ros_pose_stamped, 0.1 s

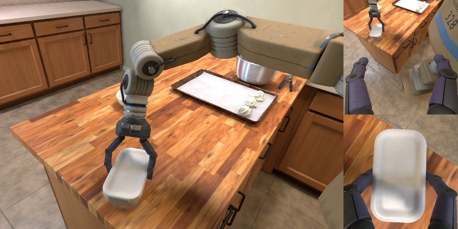R 435 -405 59, 12 49 -86, 96 -27 -2, 92, tips 0 -57 146, 0 51 146. L 302 73 344, -14 -82 -55, -99 15 3, 126, tips 0 75 146, 0 -74 147. Camera 406 3 526, -15 -81 -56, -99 13 7
right_pose: {position: {x: 0.4351, y: -0.4049, z: 0.0594}, orientation: {x: -0.771, y: -0.581, z: -0.200, w: 0.166}}
right_gripper: {position: 0.0916}
right_thumb: {thumb_x: 0.0000, thumb_y: -0.0573, thumb_z: 0.1456}
right_index: {index_x: 0.0000, index_y: 0.0508, index_z: 0.1461}
left_pose: {position: {x: 0.3015, y: 0.0733, z: 0.3441}, orientation: {x: 0.578, y: -0.664, z: 0.300, w: 0.367}}
left_gripper: {position: 0.1261}
left_thumb: {thumb_x: 0.0000, thumb_y: 0.0746, thumb_z: 0.1460}
left_index: {index_x: 0.0000, index_y: -0.0741, index_z: 0.1465}

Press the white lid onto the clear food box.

right_pose: {position: {x: 0.4348, y: -0.4047, z: 0.0588}, orientation: {x: -0.771, y: -0.581, z: -0.198, w: 0.167}}
right_gripper: {position: 0.0781}
right_thumb: {thumb_x: 0.0000, thumb_y: -0.0554, thumb_z: 0.1461}
right_index: {index_x: 0.0000, index_y: 0.0479, index_z: 0.1467}
left_pose: {position: {x: 0.3023, y: 0.0727, z: 0.3441}, orientation: {x: 0.578, y: -0.664, z: 0.300, w: 0.367}}
